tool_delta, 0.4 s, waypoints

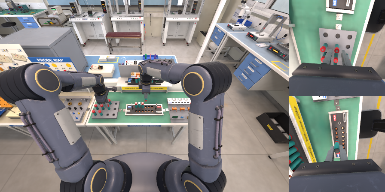R 11 535 454, 0 100 0, 0 0 -100, 17. L -268 607 436, 0 100 0, 0 0 -100, 30. Base. Head 0 50. Camera 696, 0 77 64, 100 0 0

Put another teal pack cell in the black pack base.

R500500531499500500483 L500501516500500500500 B500500500
